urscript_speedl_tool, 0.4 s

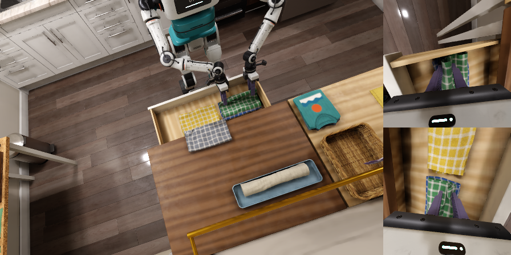R 46 1252 635, 12 91 -38, -28 40 87, 30. L 231 1251 694, 13 92 -38, 28 -40 -87, 30. Base. Camera 1976, -13 93 34, 99 14 0

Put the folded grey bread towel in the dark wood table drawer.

speedl(in_tool([0.000, 0.039, -0.045, -0.25, 0.00, 0.00]), a=5) # right
rq_move(183) # right
speedl(in_tool([0.001, -0.039, -0.044, 0.25, 0.00, 0.00]), a=5) # left
rq_move(184) # left
set_base([0.000, 0.000, 0.000])
